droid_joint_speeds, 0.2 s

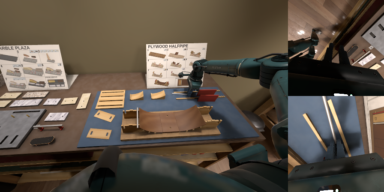R joints 91 53 -120 63 -75 65 -62, 526 -450 884, 0 0 -100, 93 -36 0, 7. L joints 64 101 -67 122 93 -85 -57, 303 444 1012, 0 0 -100, 98 19 0, 18. Torso joints 447. Base. Head -15 45. Camera 108 -21 1378, 68 -19 -71, -26 -96 0

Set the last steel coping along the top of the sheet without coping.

[0.06, 0.03, 0.00, 0.04, -0.01, 0.05, 0.02, 1.00, 0.00, 0.01, 0.00, 0.00, 0.00, 0.00, 0.00, 0.84, 0.000, 0.000, 0.000, 0.00, 0.00, 0.00]
